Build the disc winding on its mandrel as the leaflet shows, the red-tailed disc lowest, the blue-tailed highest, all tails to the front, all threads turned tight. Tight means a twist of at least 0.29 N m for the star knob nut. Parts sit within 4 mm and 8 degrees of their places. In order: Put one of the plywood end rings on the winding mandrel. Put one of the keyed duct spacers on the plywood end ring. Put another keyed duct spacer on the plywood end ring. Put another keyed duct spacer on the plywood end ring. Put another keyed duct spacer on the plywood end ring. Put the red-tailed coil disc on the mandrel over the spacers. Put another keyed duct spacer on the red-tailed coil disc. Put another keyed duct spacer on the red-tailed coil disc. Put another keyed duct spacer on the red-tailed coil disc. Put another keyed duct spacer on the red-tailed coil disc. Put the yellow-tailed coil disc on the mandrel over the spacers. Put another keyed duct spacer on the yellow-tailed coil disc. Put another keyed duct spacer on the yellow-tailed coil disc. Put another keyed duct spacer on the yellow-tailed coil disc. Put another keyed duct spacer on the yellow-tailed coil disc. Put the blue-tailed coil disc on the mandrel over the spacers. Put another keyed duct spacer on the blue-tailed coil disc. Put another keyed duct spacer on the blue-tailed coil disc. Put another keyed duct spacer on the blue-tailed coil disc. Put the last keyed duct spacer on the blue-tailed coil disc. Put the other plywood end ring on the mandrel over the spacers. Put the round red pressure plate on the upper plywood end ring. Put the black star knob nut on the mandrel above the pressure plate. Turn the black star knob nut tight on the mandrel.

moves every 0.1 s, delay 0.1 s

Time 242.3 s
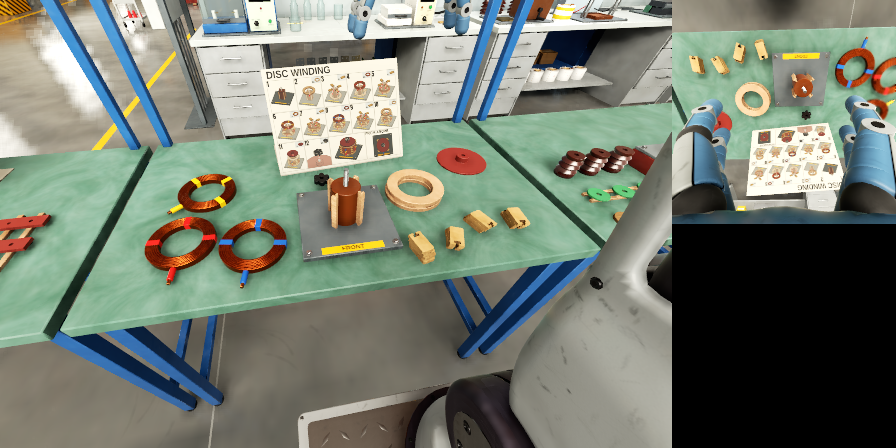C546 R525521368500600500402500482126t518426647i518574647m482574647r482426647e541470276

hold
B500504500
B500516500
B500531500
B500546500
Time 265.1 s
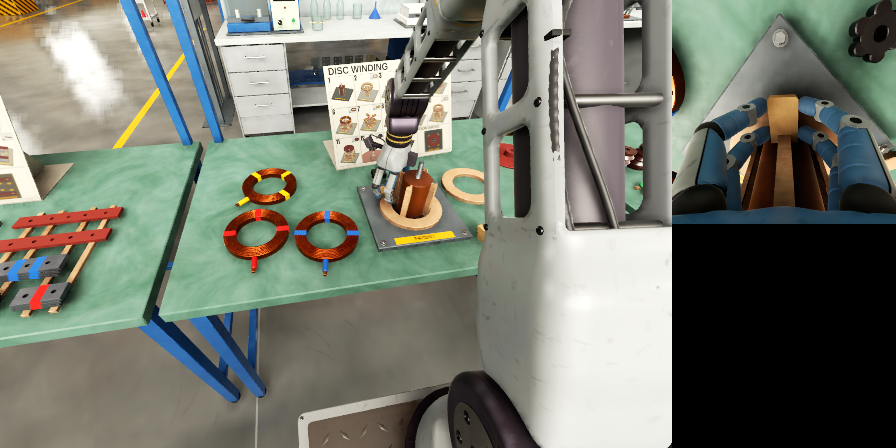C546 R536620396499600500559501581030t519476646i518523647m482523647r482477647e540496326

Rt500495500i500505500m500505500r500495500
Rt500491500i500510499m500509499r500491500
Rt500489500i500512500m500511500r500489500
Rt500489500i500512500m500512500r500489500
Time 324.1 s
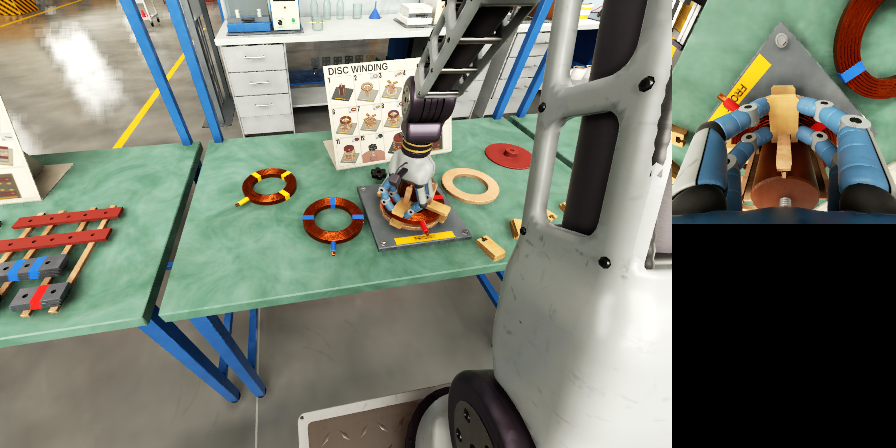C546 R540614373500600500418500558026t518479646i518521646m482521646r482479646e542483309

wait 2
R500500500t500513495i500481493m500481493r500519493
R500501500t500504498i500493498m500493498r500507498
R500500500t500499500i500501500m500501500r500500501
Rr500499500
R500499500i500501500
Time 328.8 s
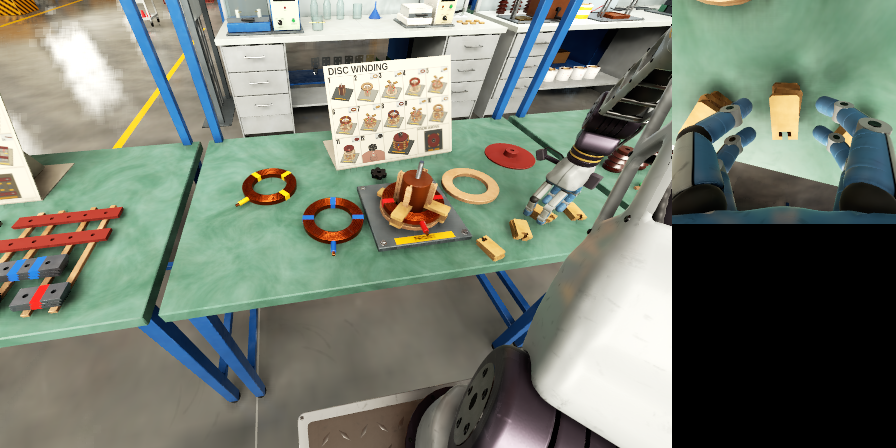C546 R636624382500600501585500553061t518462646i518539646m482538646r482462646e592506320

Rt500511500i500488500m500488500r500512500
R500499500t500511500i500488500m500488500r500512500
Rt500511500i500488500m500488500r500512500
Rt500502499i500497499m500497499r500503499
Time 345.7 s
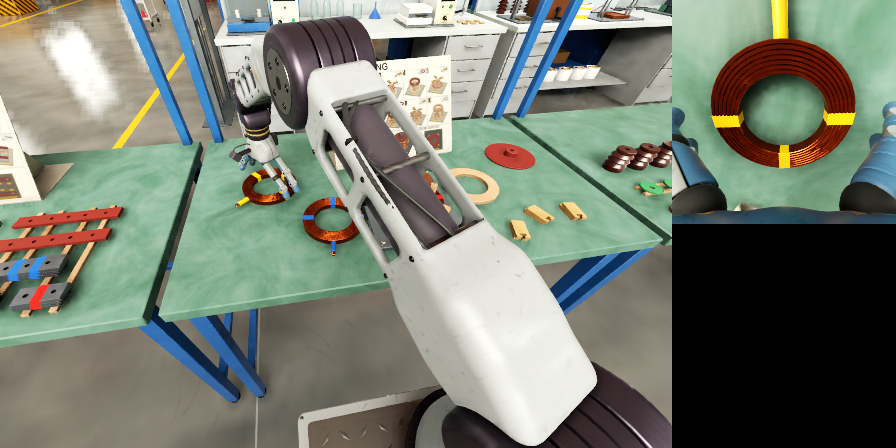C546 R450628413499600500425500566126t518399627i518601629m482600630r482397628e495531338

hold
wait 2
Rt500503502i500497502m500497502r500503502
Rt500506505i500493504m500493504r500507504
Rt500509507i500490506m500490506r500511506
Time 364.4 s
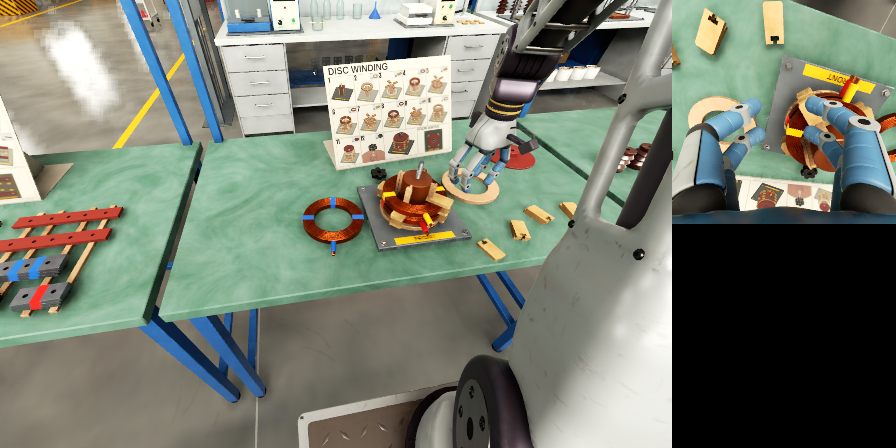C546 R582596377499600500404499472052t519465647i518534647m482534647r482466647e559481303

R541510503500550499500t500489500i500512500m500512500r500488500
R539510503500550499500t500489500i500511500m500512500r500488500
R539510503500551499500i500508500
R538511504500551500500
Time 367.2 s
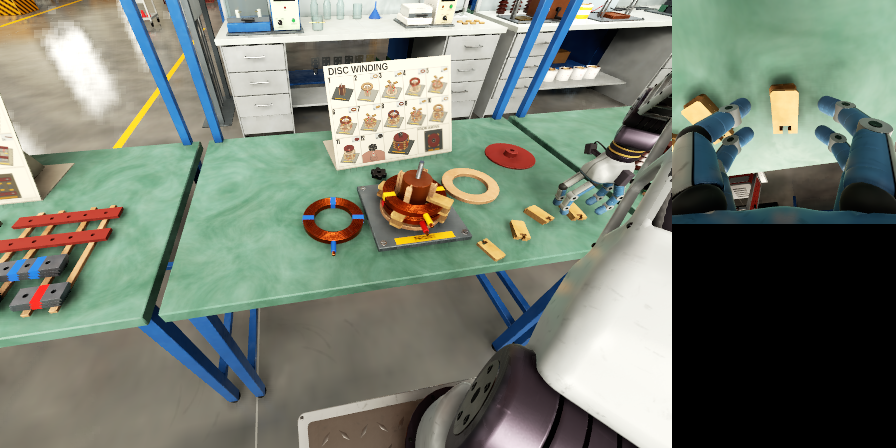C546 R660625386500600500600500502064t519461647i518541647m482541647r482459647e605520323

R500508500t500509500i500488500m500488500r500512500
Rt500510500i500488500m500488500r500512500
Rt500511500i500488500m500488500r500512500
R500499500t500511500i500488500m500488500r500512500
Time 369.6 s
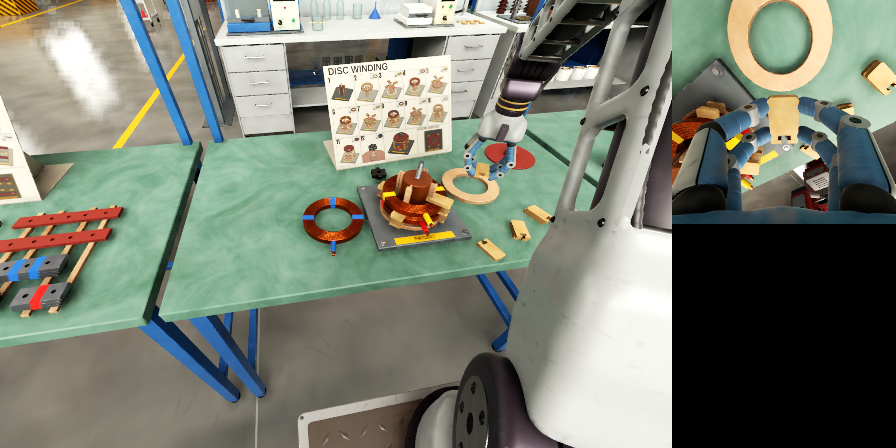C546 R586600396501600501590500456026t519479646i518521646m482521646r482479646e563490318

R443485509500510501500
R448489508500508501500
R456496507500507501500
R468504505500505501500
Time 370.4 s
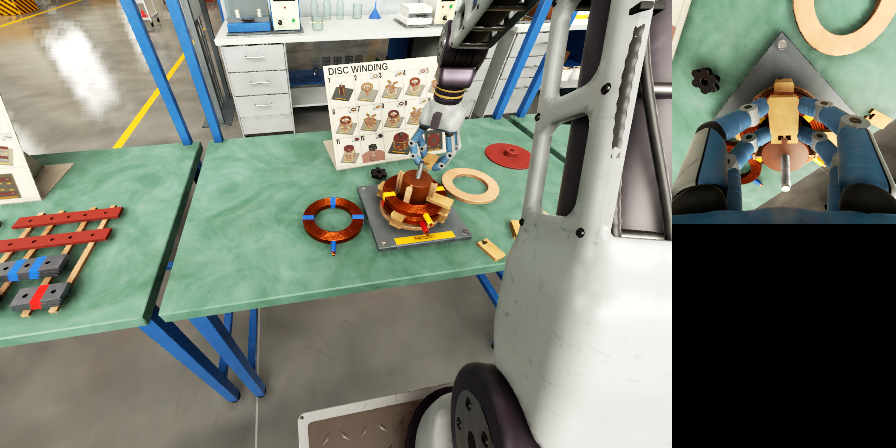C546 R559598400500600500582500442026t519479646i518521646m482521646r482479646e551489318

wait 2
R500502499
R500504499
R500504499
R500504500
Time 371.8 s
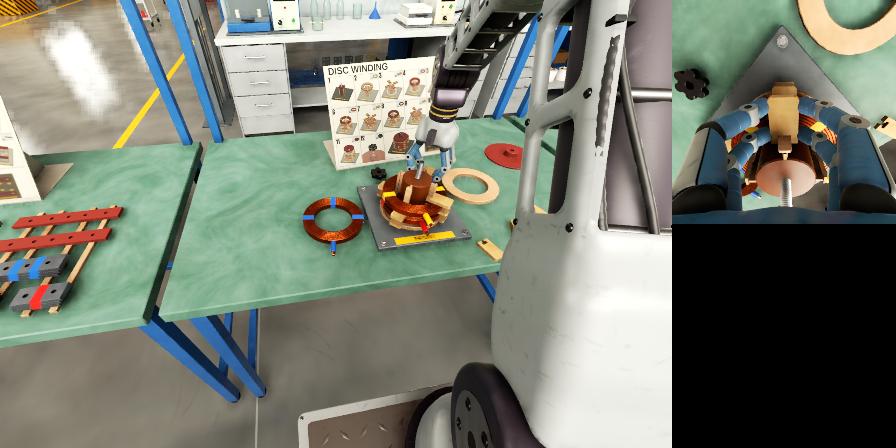C546 R559608400500600500582500442026t519479646i518521646m482521646r482479646e551493323

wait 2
Rt500512496i500483494m500484494r500517494
Rt500503499i500496499m500496499r500504499
Rt500499500i500501500m500501500r500499500
hold
R500499500t500499500
Rt500499500i500501500m500501500r500499500
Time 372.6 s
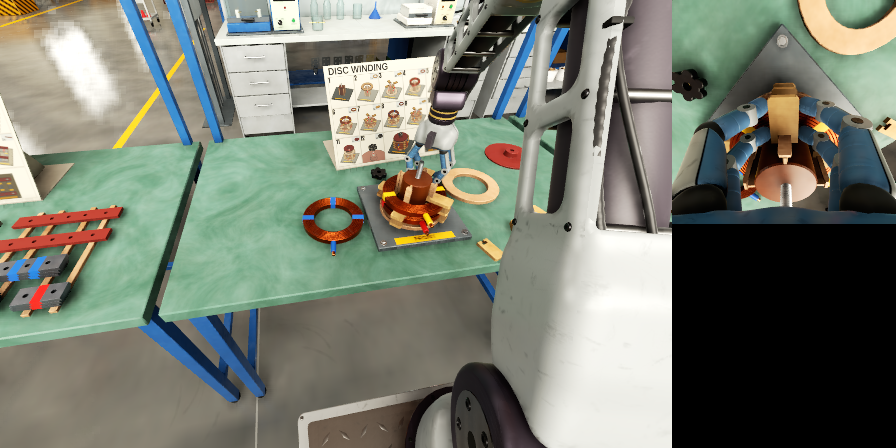C546 R559609400500600500582500442030t519477646i518523646m482523646r482477646e551493323

Rt500496500i500503500m500503500r500497500
Rt500492500i500508500m500508500r500492500
Rt500490500i500511500m500511500r500489500
Rt500489500i500512500m500512500r500488500
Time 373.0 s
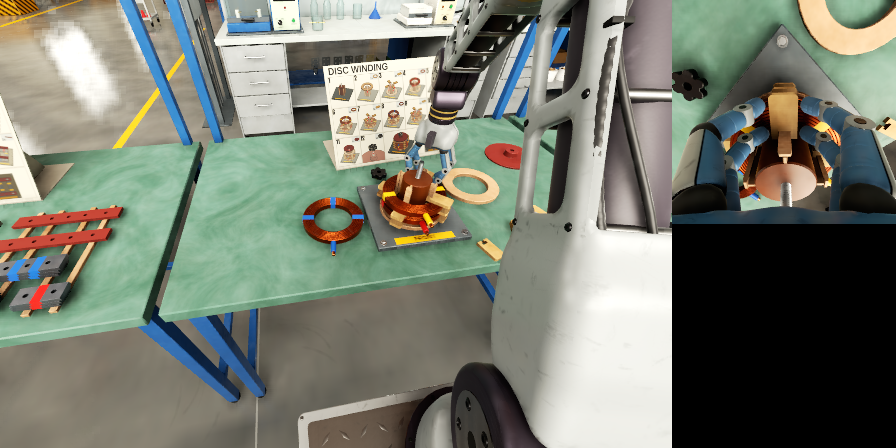C546 R559608400500600500582500442044t519469646i518529646m482530646r482470646e551493323

Rt500489500i500512500m500512500r500488500
Rt500491500i500510500m500510500r500490500
R502496501t500499500i500501500m500501500r500499500
R506484507t500499500i500502500m500501500r500499500
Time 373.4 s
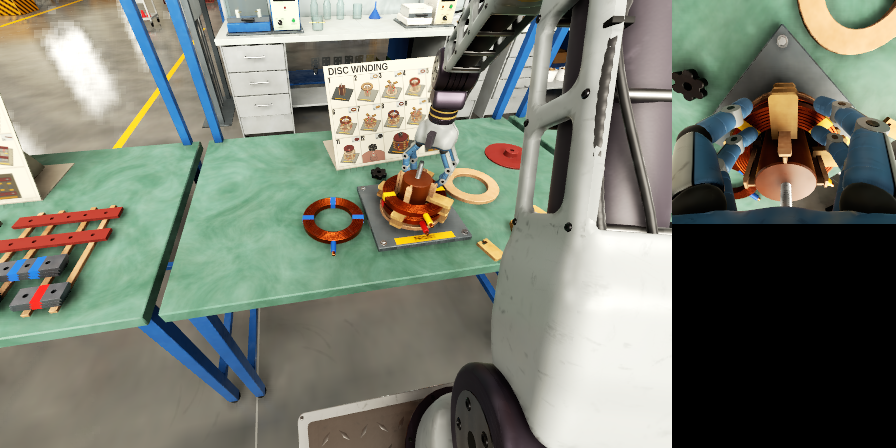C546 R559608400500600500582500442066t519459646i518541646m482541646r482459646e551493322

R514475511t500497500i500504500m500504500r500496500
R530480506500498500500t500492500i500508500m500508500r500492500
R546492494500495500500t500492500i500508500m500508500r500492500
R554505477499492500500t500495500
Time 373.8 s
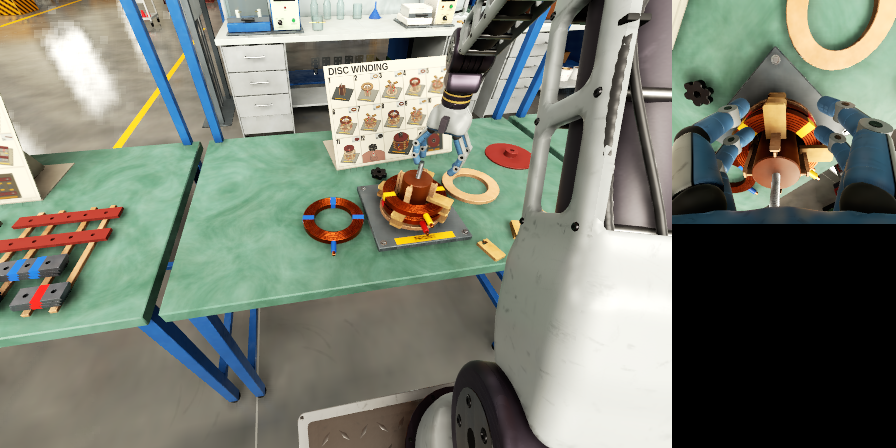C546 R571601402500600501583500445077t519453647i518546646m482546646r482454647e556492321

R553513464499489500500m500503500
R552518458500487500500
R552520457500486500500r500499500
R551520458500487500500
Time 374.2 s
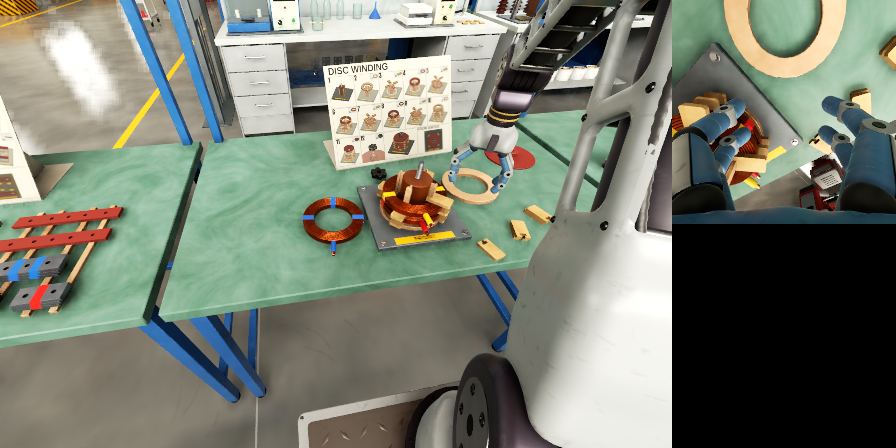C546 R592607386499600500592501460081t519451647i518548646m482549646r482452646e567489315

R549521460500487500500
R545519464500488500500
R539518469499490500500
R529516476499493499500
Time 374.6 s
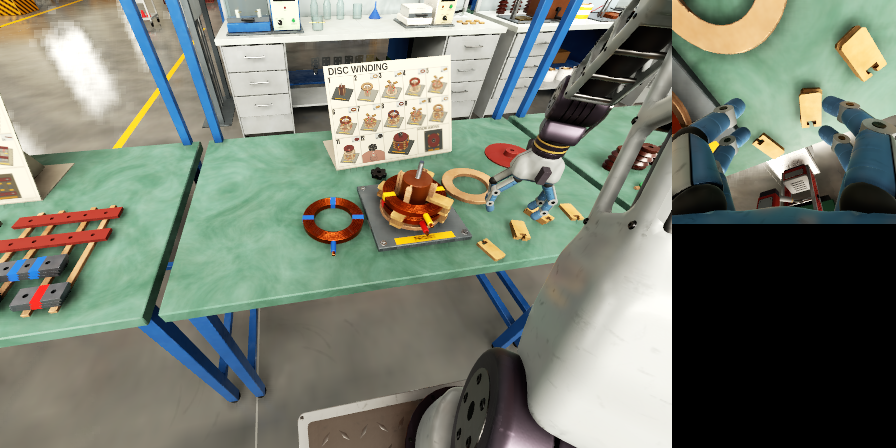C546 R611615371499600500597501476081t519451647i518548646m482549646r482451647e577490311

R520514484500496499500
R510509492500498499500
hold
hold
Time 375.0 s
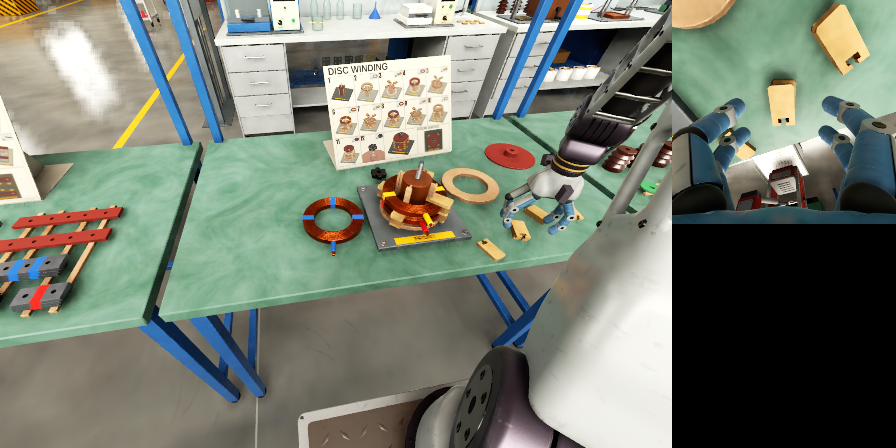C546 R617619367500600500598500480081t519451647i518548646m482549646r482451647e580491310

hold
R499508502500497500500t500502500i500497500m500498500r500502500
R498517503500495500500t500506500i500494500m500494500r500506500
R498520503t500509500i500491500m500491500r500509500
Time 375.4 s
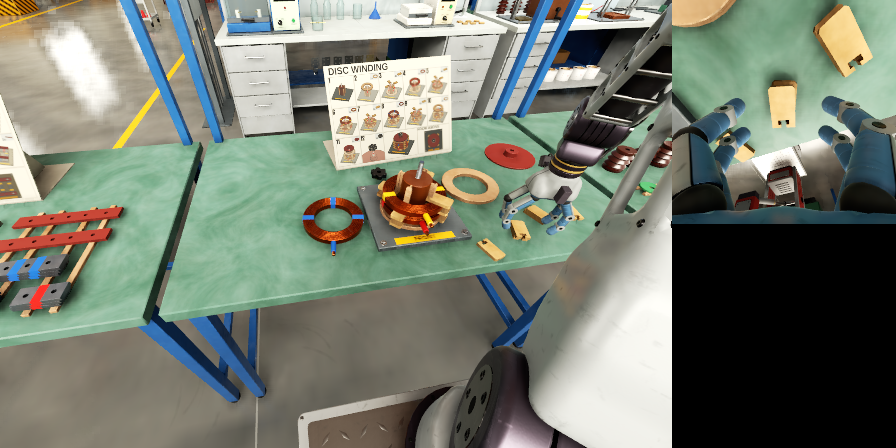C546 R616623368500600500599500483077t519453647i518546646m482547646r482453646e581493312

R499514502t500510500i500489500m500489500r500511500
R500509501t500509500i500488500m500488500r500512500
Rt500510500i500488500m500488500r500512500
Rt500510500i500488500m500488500r500512500
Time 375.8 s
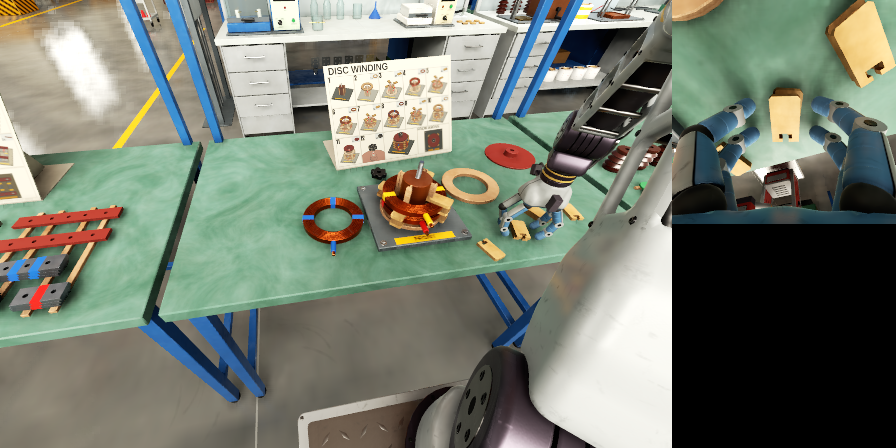C546 R616627368500600500599500484052t519465647i518533646m482534646r482466647e582495314

R500499500t500511500i500488500m500488500r500512500
Rt500511500i500488500m500488500r500512500
Rt500503500i500499500m500499500r500502500
Rt500504499i500494498m500494498r500507498
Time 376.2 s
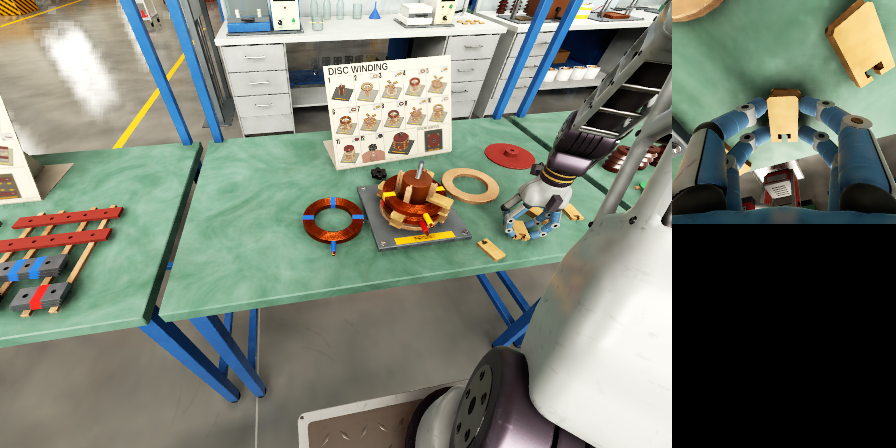C546 R616626368500600500599500484030t519476647i518522647m482523647r482477647e582495314

Rt500505498i500492497m500492497r500508497
R500498500500499500500t500507498i500489497m500489497r500511497
R498489501t500512496i500482494m500482494r500518494
R494478502500497500500t500517494i500476491m500475491r500525490
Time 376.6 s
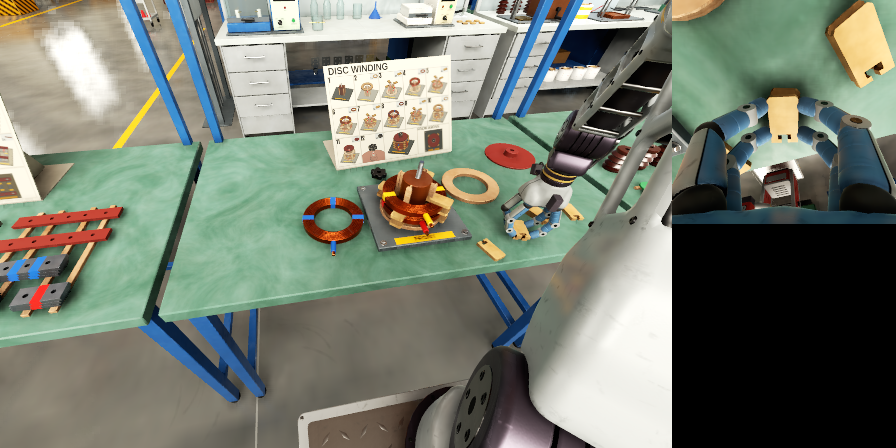C546 R616625368500600500599500485027t519477646i518521646m482522646r482478646e581494314

R482467506500493500500i500476490m500476490
R469461511500488500500
R457458515500484500500r500525490
R452459517500482501500
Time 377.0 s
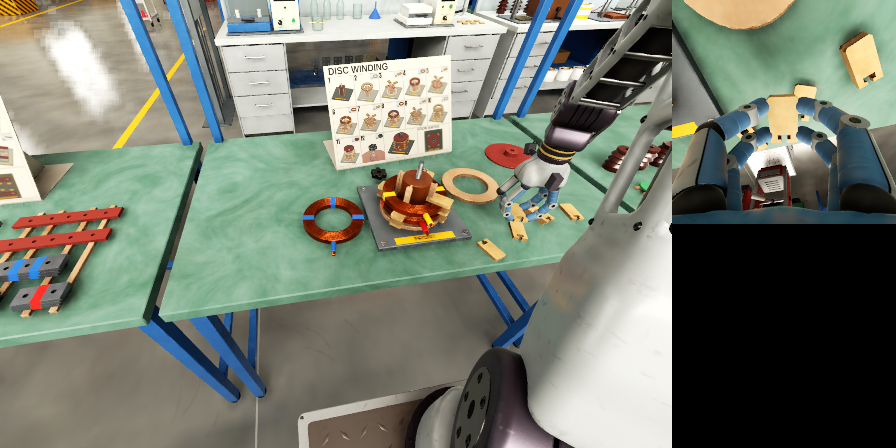C546 R604610372500600500600500500026t519478646i518520646m482521646r482479646e572486308

R450460517500480501500
R450461517500479500500
R450461518500478500500
R449461518499478501500
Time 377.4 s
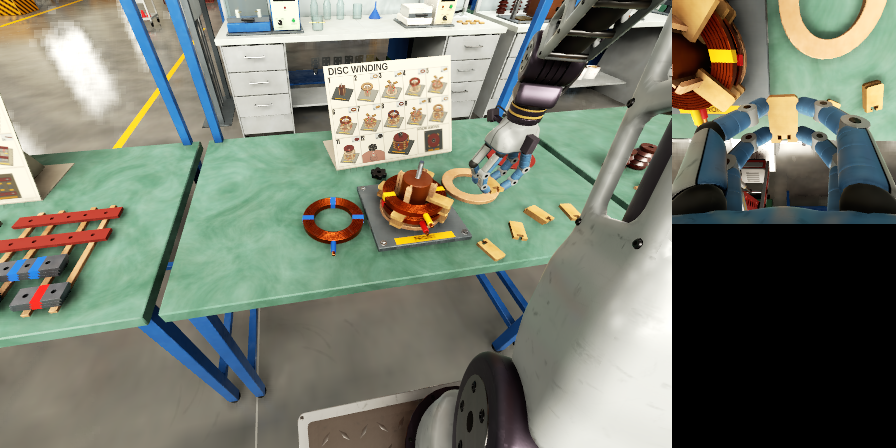C546 R584594379500600501596500529026t519478646i518520646m482521646r482479646e560481303

R448463519499478501500
R446468519500479501500
R443479520500479501500
R440490520500479500500
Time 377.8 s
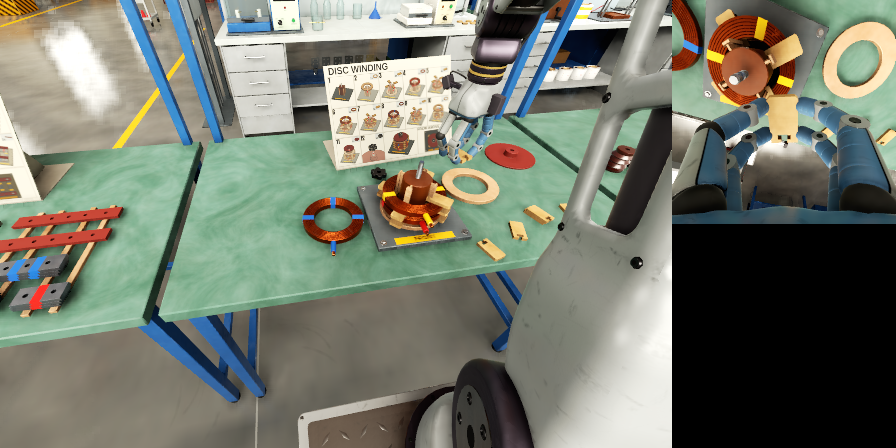C546 R561580387500600500582500557026t519478646i518520646m482521646r482479646e550479302

R439503521500480500500
R443511520501482501500
R458526515500484501500
R475536508500487501500
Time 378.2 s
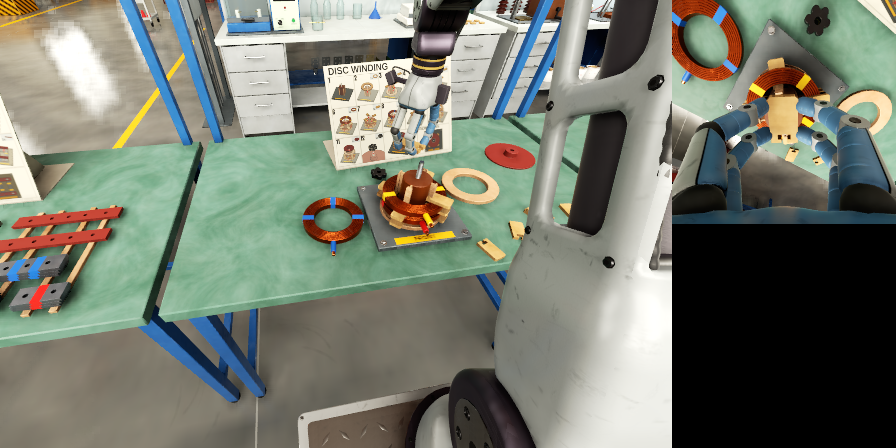C546 R539585394500600500564500577026t519478646i518520646m482521646r482479646e542483309

R489537503500491501500
R495529501501495501500
R499516500501498500500
R500507500500499500500
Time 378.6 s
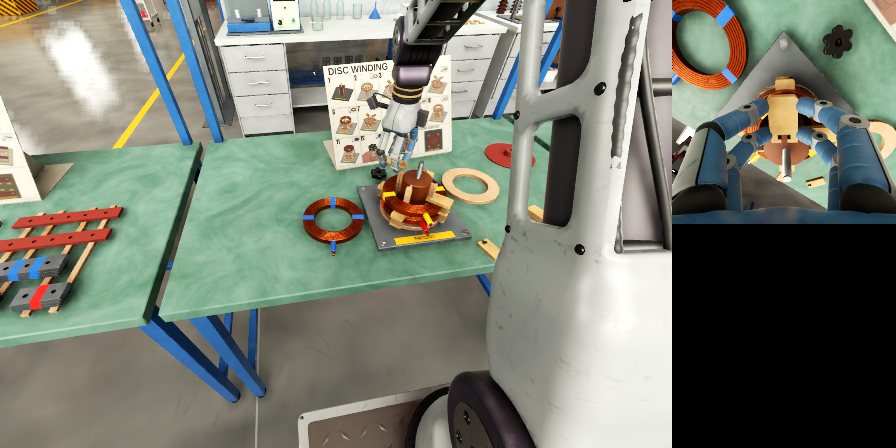C546 R536597395499600500557500582026t519478646i518520646m482521646r482479646e541486314

hold
hold
R501501501500501500500
R501504503500502500500
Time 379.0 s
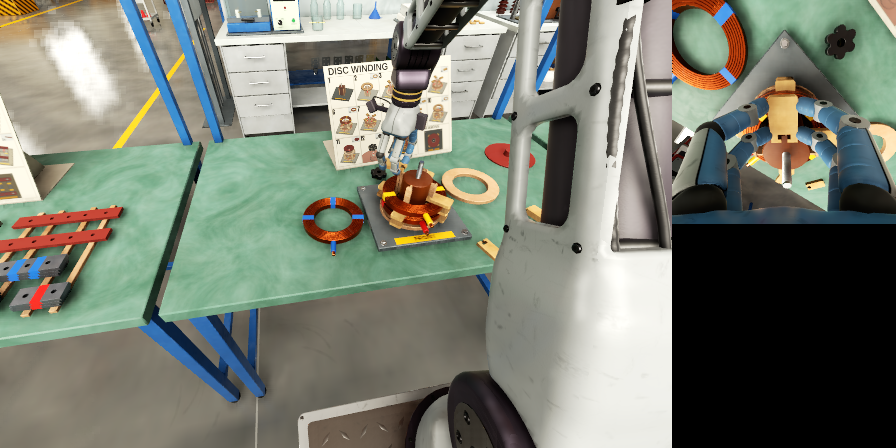C546 R536597395499600500557500582026t519478646i518520646m482521646r482479646e541487315

R501505503500502500500
R500505501
R500506500
R500508500
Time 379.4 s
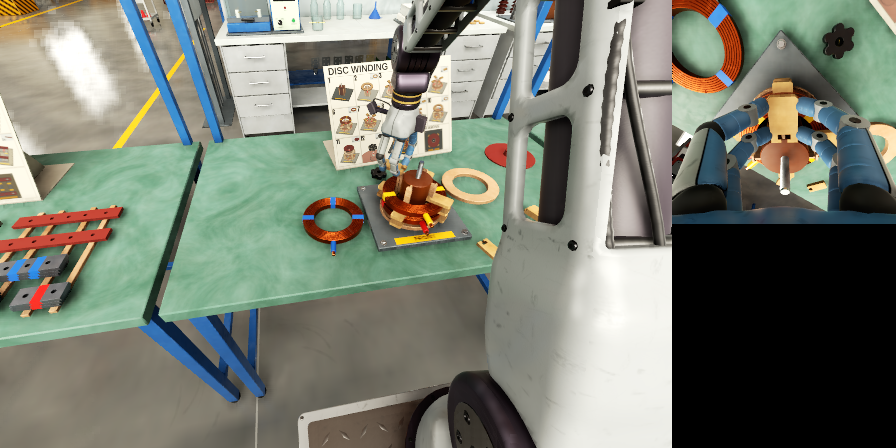C546 R536599396499600500559500581026t519478646i518520646m482521646r482479646e541488316

R500513500
R500518500
R500520500
R500517499
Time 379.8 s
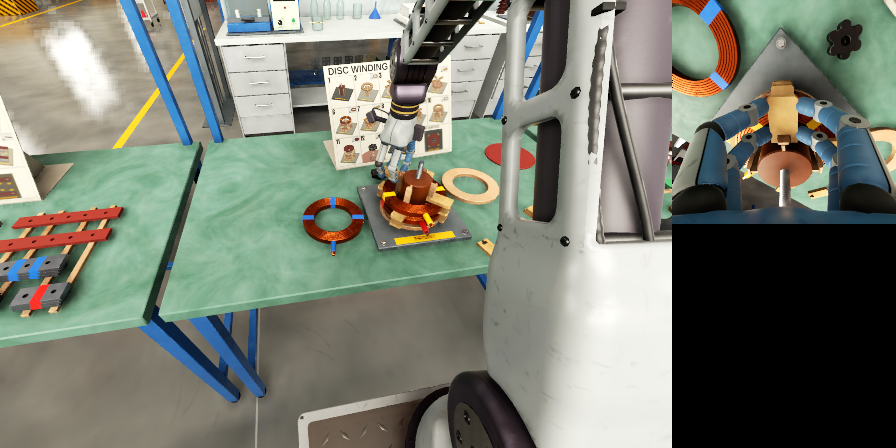C546 R536606396499600500559500581026t519478646i518520646m482521646r482479646e541490319

R500510500
hold
R500500500
hold
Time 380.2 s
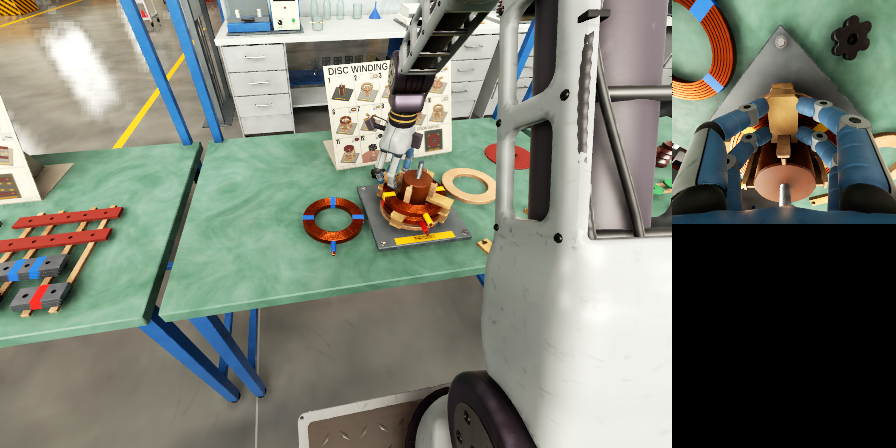C546 R536609396499600500559500581026t519478646i518520646m482521646r482479646e541491320

Rt500513495i500482494m500482494r500519493
Rt500504498i500494498m500494498r500507498
R500501500t500499500i500501500m500501500r500499500
hold
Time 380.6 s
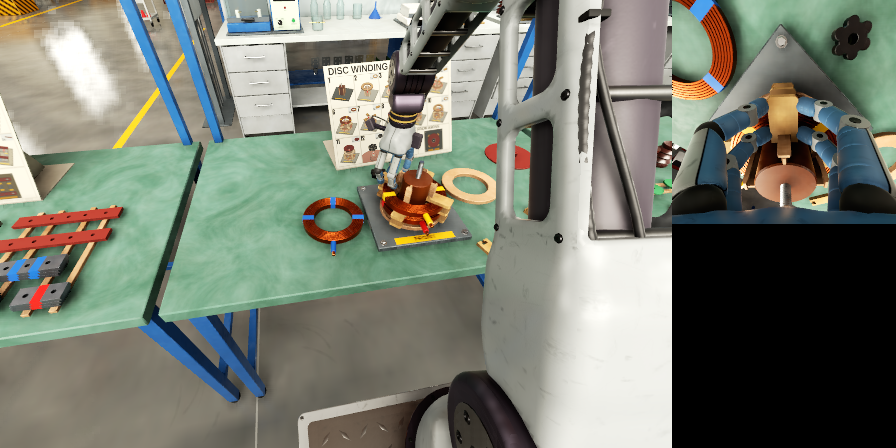C546 R536609396499600500559500581028t519477646i518521646m482522646r482478646e541491320

R500500500t500499500r500499500
R500498500i500500499m500500499
Rt500497500i500502500m500502500r500497500
Rt500493500i500509500m500508500r500492500
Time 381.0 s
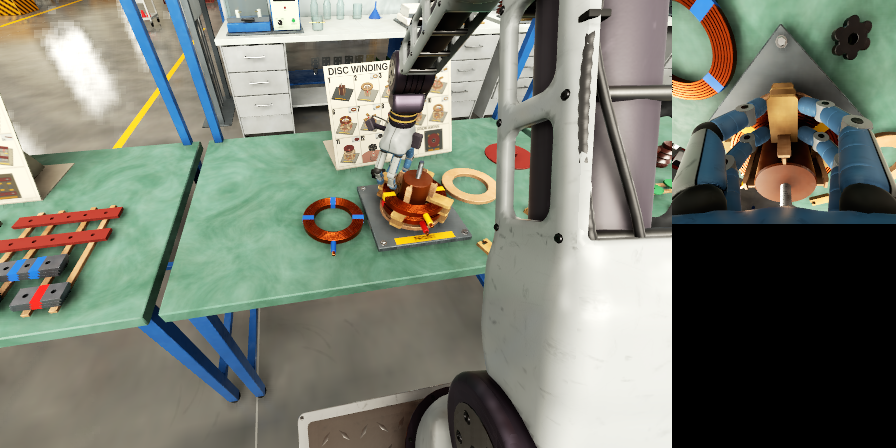C546 R536608396499600500559500581032t519475646i518523646m482523646r482476646e541490320

Rt500489500i500512501m500512501r500489500
Rt500489501i500514501m500513501r500488501
Rt500489500i500513500m500513500r500488500
Rt500492500i500510500m500510500r500490500
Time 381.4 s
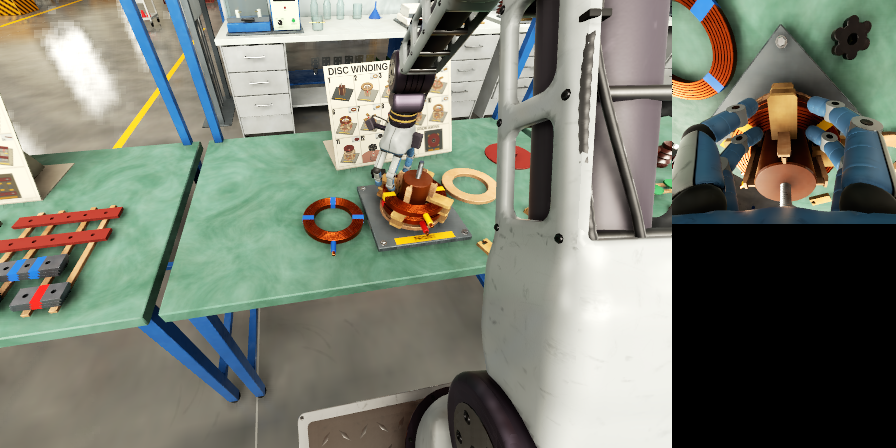C546 R536608396499600500559500581058t519462647i518537647m482537647r482463647e541490320

Rr500494500
R500495500t500499500i500501500m500501500r500499500
R500481500t500498500i500503500m500503500r500497500
R503465500500501500500t500494500i500506500m500506500r500494500
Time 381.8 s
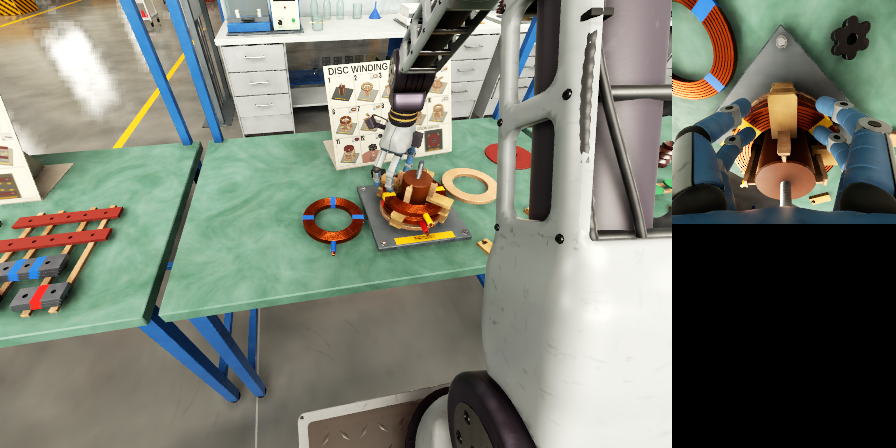C546 R536605396499600500559500581068t519458646i518542646m482542646r482458647e541489319

R510452499500502500500t500493500i500507500m500507500r500493500
R521448497500503500500
R537455495500504500500
R551469493499506500500
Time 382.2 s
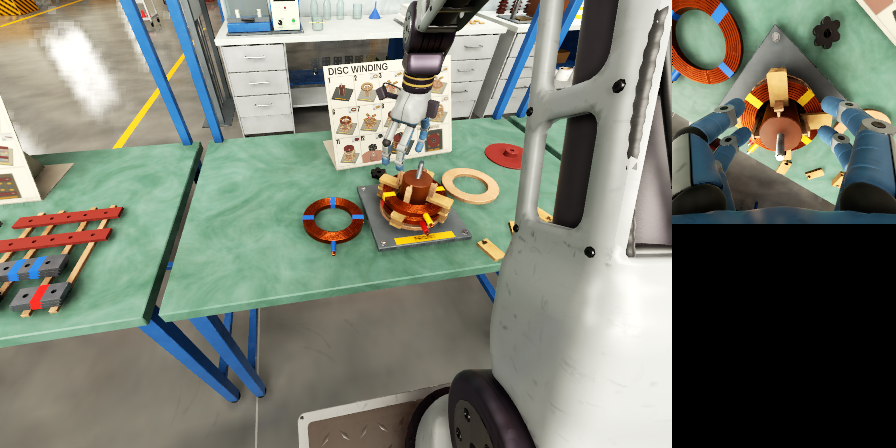C546 R544586395499600501562500579081t519451646i518548646m482548646r482451647e545483310

R559485491499506500500
R562497490500506500500
R563510490500507499500
R562519491500507499500
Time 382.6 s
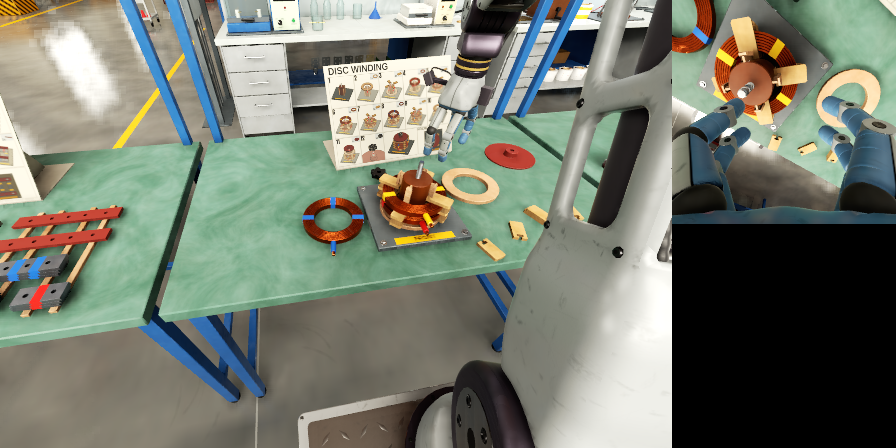C546 R569583391499600501569500573082t519451646i518549646m482549646r482451647e554482307

R559526491499507499500
R558528491500507500500
R557530491500507500500
R557530492500507499500
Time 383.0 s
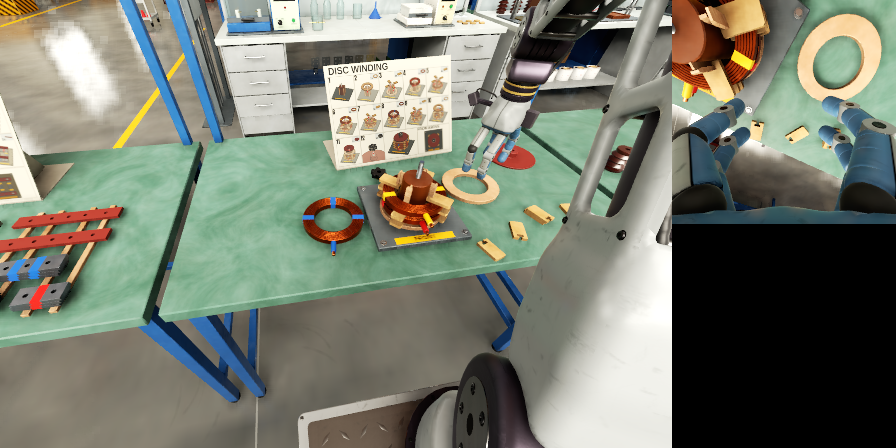C546 R593595388498600500576501565082t519451646i518549646m482549646r482451647e565486311

R557530492500506499500
R557530491500506499500
R556530491500506499500
R553529492500506499500
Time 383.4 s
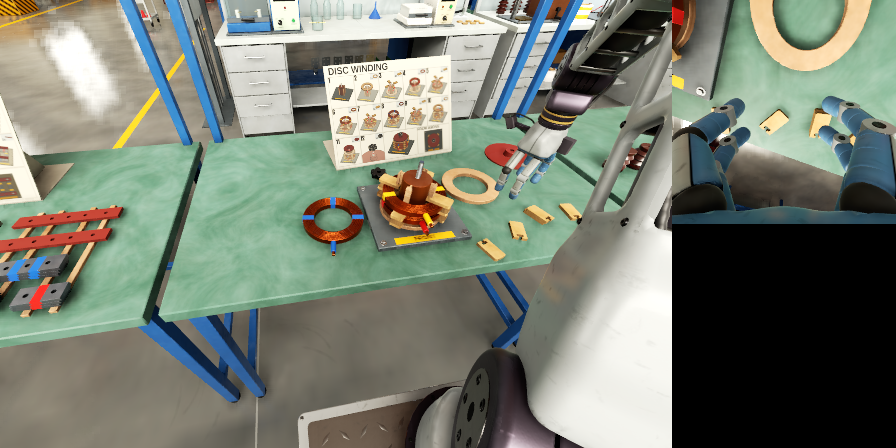C546 R617607384499600500581501558082t519451646i518549646m482549646r482451647e579494315

R548525493500505500500
R540523494500504500500
R530520495501503499500
R520516497501502499500
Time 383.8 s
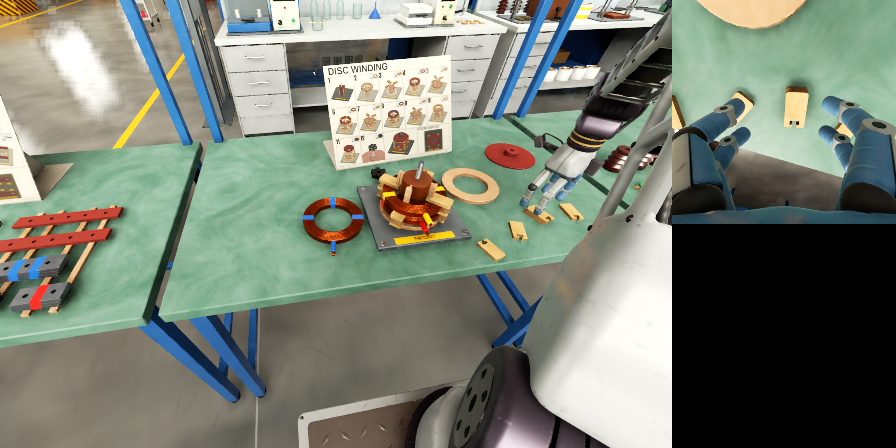C546 R634617382499600500585501553082t519451646i518549646m482549646r482451647e589502318

R509509499
hold
hold
hold
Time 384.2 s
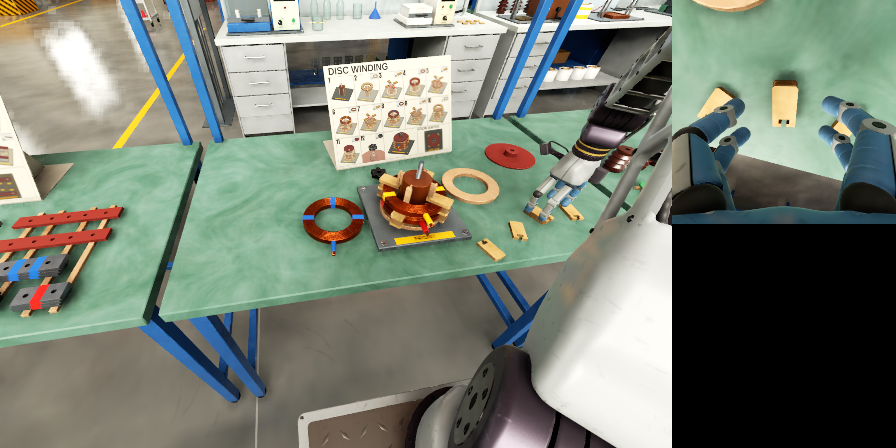C546 R636619382499600501585500553082t519451646i518549646m482549646r482451647e591503319

R500508501499503500500t500504500i500497500m500497500r500502500
R499517502499506500500t500507500i500494500m500494500r500506500
R499519502t500510500i500490500m500490500r500509500
R499514500500502499500t500510500i500489500m500489500r500511500
R500509500t500510500i500488500m500488500r500512500
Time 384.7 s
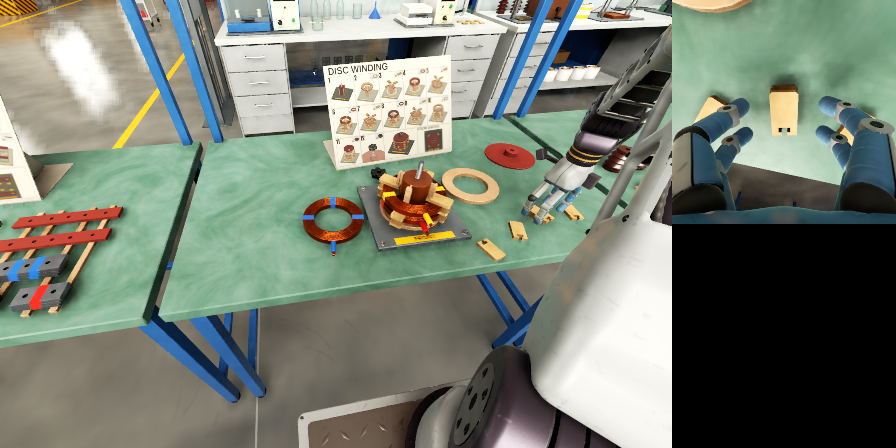C546 R636625382499600500588501548067t519459646i518542646m482542646r482457647e592507321

Rt500510500i500488500m500488500r500512500
Rt500511500i500488500m500488500r500512500
R500499500t500511500i500488500m500488500r500512500
Rt500511500i500488500m500488500r500512500
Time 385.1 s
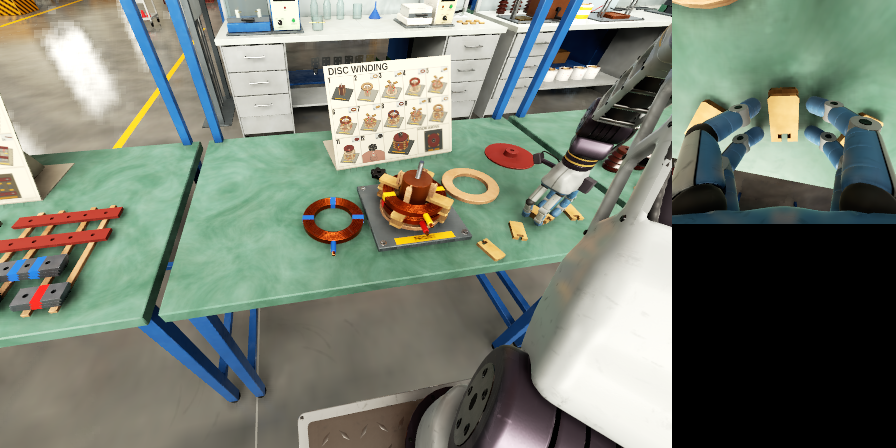C546 R636626382500600500588500548040t519472647i518528647m482528646r482471647e592507321

Rt500502499i500496499m500496499r500504499
Rt500505498i500492497m500492497r500508497
Rt500505498i500492497m500493497r500508497
R499499500t500508498i500490497m500490497r500511497
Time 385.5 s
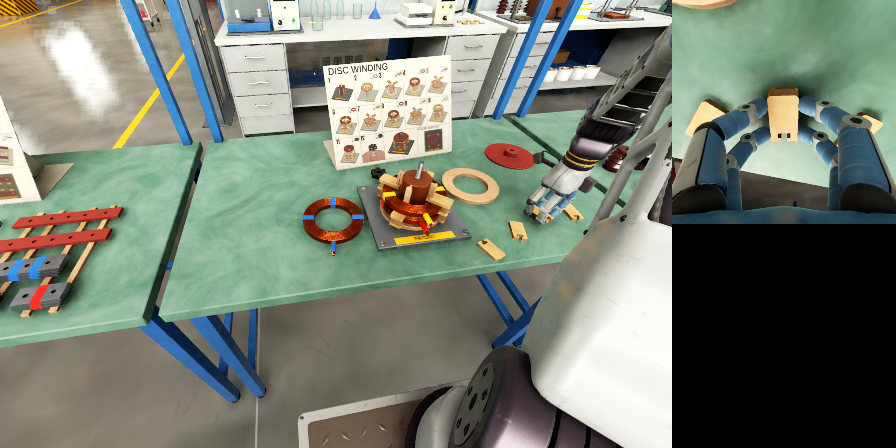C546 R636626382500600500588500548029t519477646i518522646m482522646r482477646e592507321

R494491499500499500500t500513496i500483494m500483494r500519494
R486481499500496500500t500518494i500475491m500476491r500525490
R471474497500487500500i500475490m500475490
R456472496500478501500
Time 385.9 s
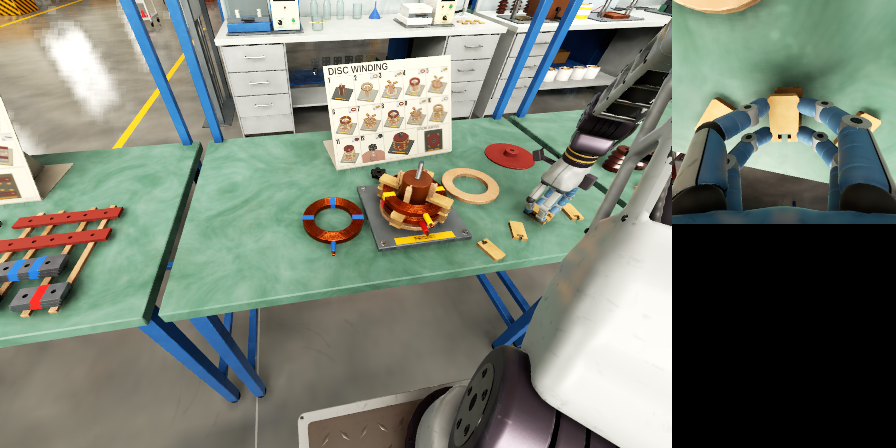C546 R632621382500600500586500551026t519479646i518521646m482521646r482479646e588502319

R446471495500471501500
R442471495500467500500
R440471495500465500500
R440470494500464501500
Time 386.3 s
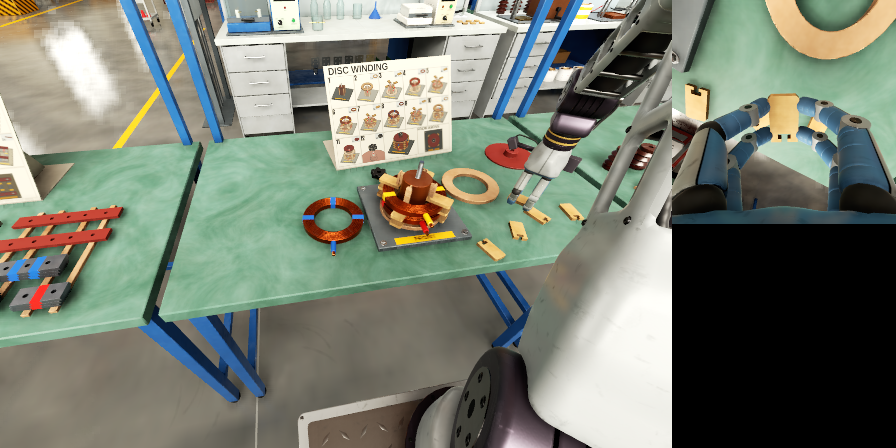C546 R610610380501600500557499582026t519479646i518521646m482521645r482479646e573489312

R440471494500462501500
R440471494500461501500
R440471495500461501500
R440471495499462501500
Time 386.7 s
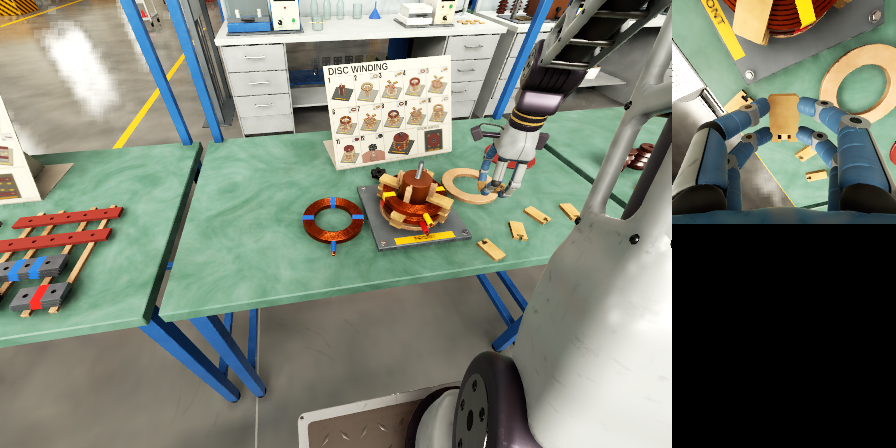C546 R585598377500600501507499600026t519479646i518521646m482521645r482479646e559480302

R440471495499462500500
R440472495500462500500
R439478495500464501500
R441490495499467501500
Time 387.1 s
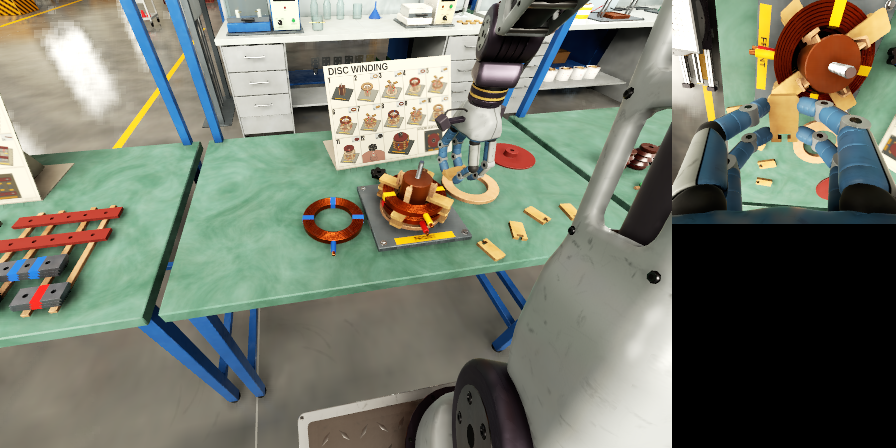C546 R561586375500600501454499589026t519479646i518521646m482521645r482479646e548475293

R451510496500471501500
R465527496500476501500
R478533498500482501500
R487527499500487501500
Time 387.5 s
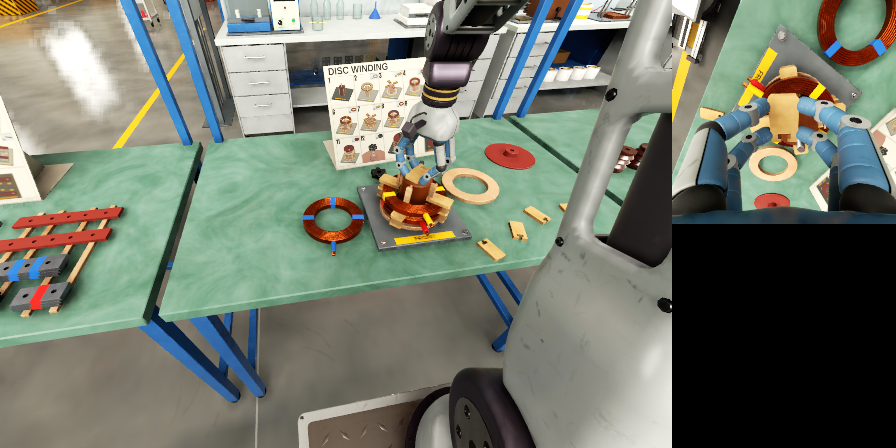C546 R542592373500600500424500564026t519479646i518521646m482521645r482479646e543476296

R494515499500493500500
R499506500
hold
hold
